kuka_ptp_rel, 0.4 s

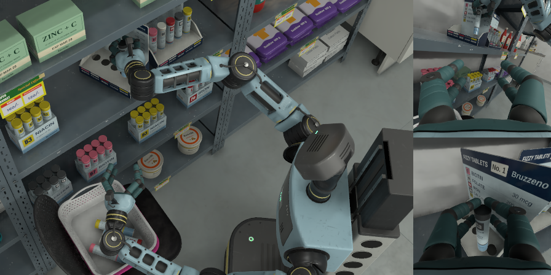R joints 119 32 -107 65 -141 100 -7, 646 -414 945, 39 -87 -30, -91 -41 0, 4, tips 18 -9 130, 19 11 131, -19 19 133, -19 -17 133. L joints 56 2 -28 51 -64 70 -154, 596 -84 765, -2 -99 10, -96 5 26, 62, tips 18 39 131, 19 -39 131, -19 -39 131, -19 38 131. Torso joints 350. Camera 429 714 2256, -4 -53 -84, -99 -7 9

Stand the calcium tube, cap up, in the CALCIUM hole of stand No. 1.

R: PTP_REL {A1 -1.17, A2 0.73, A3 -0.33, A4 -1.45, A5 -0.36, A6 -2.29, A7 -0.12}
R: GRIP(3.2)
L: PTP_REL {A1 -0.03, A2 0.03, A3 0.01, A4 0.07, A5 0.00, A6 -0.01, A7 0.02}
L: GRIP(62.3)
